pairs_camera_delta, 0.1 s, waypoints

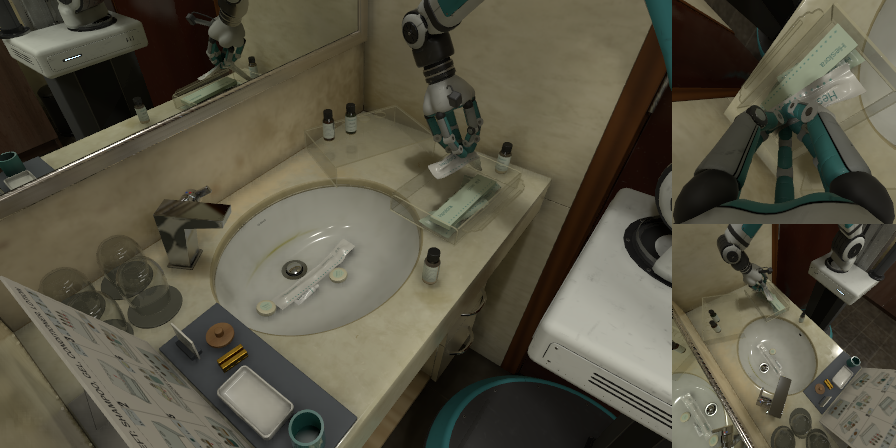R 266 -157 887, 38 87 32, -48 -11 87, 4, tips 0 -5 144, 11 -7 147, 6 10 148, -6 11 148, -11 -5 146. Base. Camera 1416, -4 -74 -68

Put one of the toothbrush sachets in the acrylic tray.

position x=-16 y=+30 z=+9 rotation rx=-0.6 ry=-1.0 rz=-0.6 grip=-4 thumb thumb_x=+0 thumb_y=+3 thumb_z=-1 index index_x=-9 index_y=+6 index_z=-6 middle middle_x=-7 middle_y=-11 middle_z=-7 ring ring_x=+7 ring_y=-12 ring_z=-7 little little_x=+8 little_y=+4 little_z=-5 | base forward=+0 left=+0 turn_left=+0.0
